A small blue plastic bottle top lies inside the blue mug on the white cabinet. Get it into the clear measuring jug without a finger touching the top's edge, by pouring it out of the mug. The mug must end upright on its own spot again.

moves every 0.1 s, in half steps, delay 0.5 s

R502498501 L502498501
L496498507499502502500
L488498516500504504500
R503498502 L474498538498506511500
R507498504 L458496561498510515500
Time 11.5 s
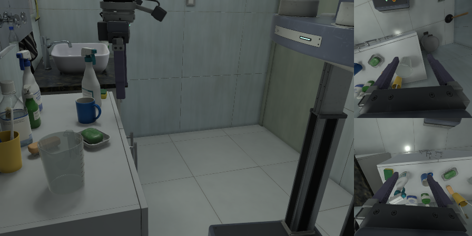C523 R444549555500600500511500401080e468486551 L471549401500600500511500401080e496486408

R507498507 L448494581497512519500
R509498508 L442492591498514522500
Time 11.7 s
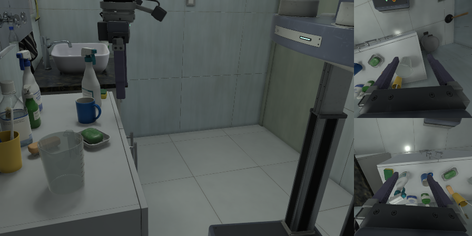C523 R444549555500600500511500401080e468486551 L471549402500600500511500401080e496486408

R511498512 L445490598499514523500
R513498513 L449488598499516523500
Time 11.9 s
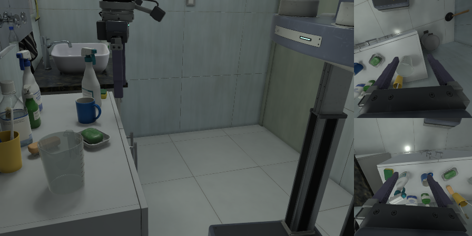C523 R444549556500600500511500401080e468486551 L469549405497600499509500400080e495486411

R515498514 L455486600501516524500
R517498514 L457484601502514523500
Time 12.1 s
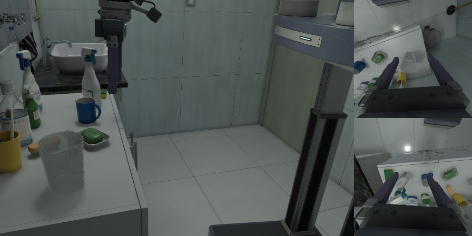C523 R444549556500600500511500401080e469486552 L463548413490600498504499400080e494486418

R520498517 L462482604502514523500
R521498518 L465482606502514523500
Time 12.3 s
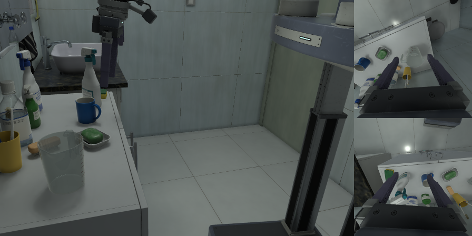C523 R445549557500600500511500401080e470486552 L457548423482598498500498400080e493486426

R520498520 L471480605505514522500
R521498518 L474478607505514522500
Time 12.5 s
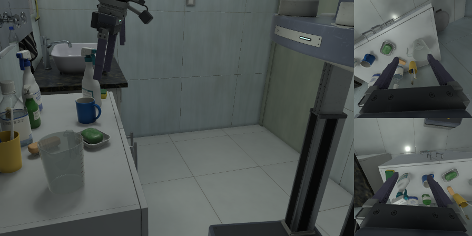C523 R447549559500600500511500401080e471486554 L452546433474597499494497400080e493486434

R520498517 L479476607506514520500
R519498515 L482476610506514520500
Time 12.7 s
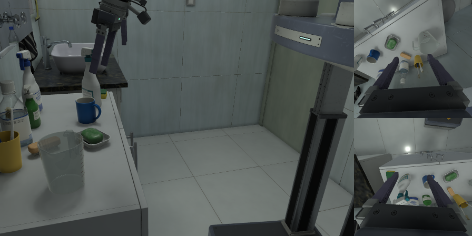C523 R448549561500600500511500401080e473486555 L448545444467594501489497401080e494486442

R517498514 L488474608508514521500
R516498512 L492472609508514521500
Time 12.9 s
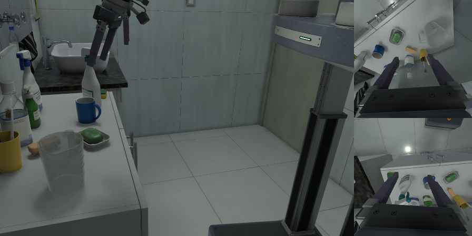C523 R450549563500600500511500401080e475486557 L444543455460591504485497401080e495486450

R514498511 L497470609509514520500
R512498508 L501470610509514520500
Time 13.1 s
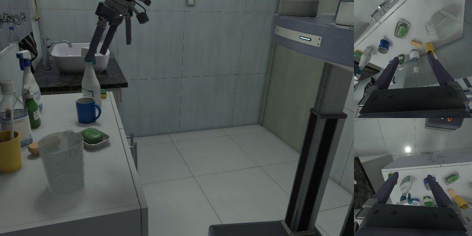C523 R452549565500600500511500401080e477486558 L442541466453588507480497402080e496486458

R510498506 L504470605510514518500
R508498505 L508472595508512517500
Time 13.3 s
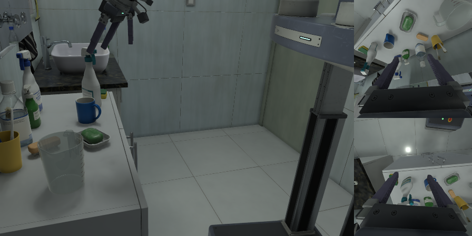C523 R454549566500600500511500401080e478486560 L440539477448584511476498403080e497486465

L508476576506510513500
R504498500 L508482550506508509500
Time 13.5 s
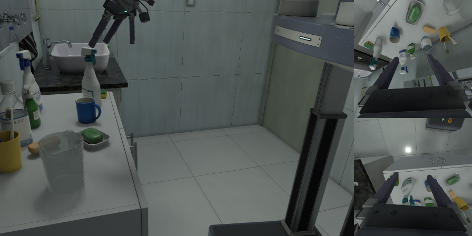C523 R455549568500600500511500401080e480486561 L439536488442580516471498404080e500486472

L505490525504504505500
hold
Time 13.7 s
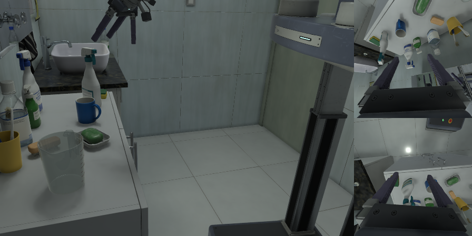C523 R456549568500600500511500401080e481486561 L440533500438576521467499406080e502486478

hold
hold
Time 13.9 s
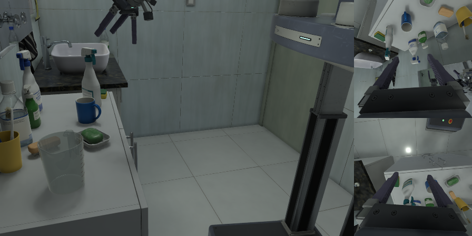C523 R457549569500600500511500401080e481486562 L440531508435572525463499407080e504486484

L501498498
hold
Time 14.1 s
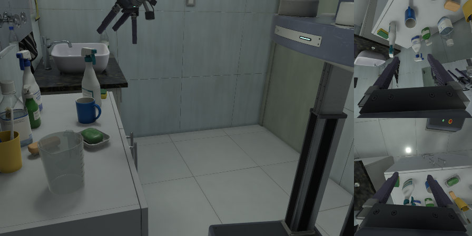C523 R457549569500600500511500401080e481486562 L441530512434570527462500408080e505486485

L502496497
R502498497
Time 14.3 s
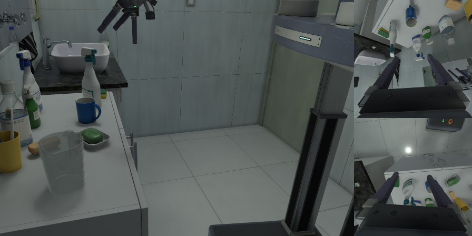C523 R457549569500600500511500401080e481486562 L441530512434570527462500408080e505486485

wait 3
L501498498
R501502498 L501502498
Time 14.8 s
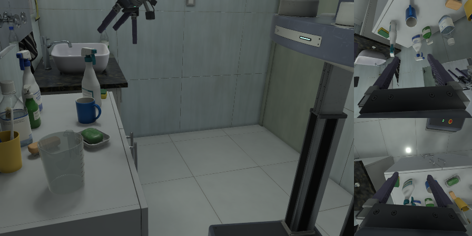C523 R457549569500600500511500401080e481486562 L441530512434570527462500408080e505486485

R501510498e500512500 L501510498e498512499
R501518498e500520500 L501518498e498520499
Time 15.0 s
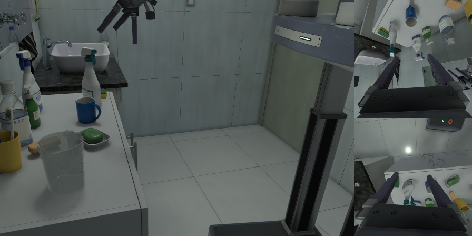C523 R457549569500600500511500401080e481486562 L441530512434570527462500408080e505486485

R501526498e500528500 L501526498e500528500
R501534498e500536500 L501534498e500536500
R503542499e500542500 L501542498e498542499
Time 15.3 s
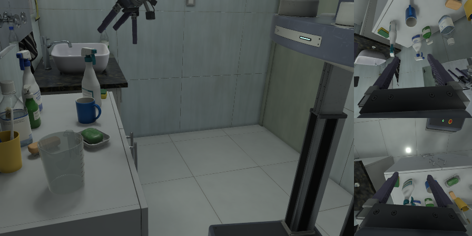C523 R457549569500600500511500401080e481486562 L441530512434570527462500408080e505486485

R502548501e500546500 L501548498e498546499
R500554500e500548500 L501554498e494548501
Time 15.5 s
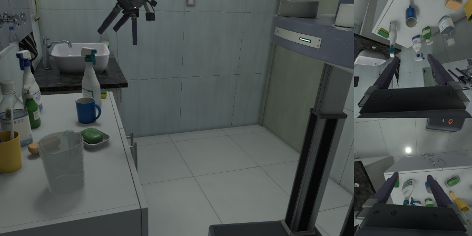C523 R457551569500600500511500401080e481488562 L441532512434570527462500408080e505488485

R501558498e500546500 L501556498e494546501
R501558498e500546500 L501556498e494546501
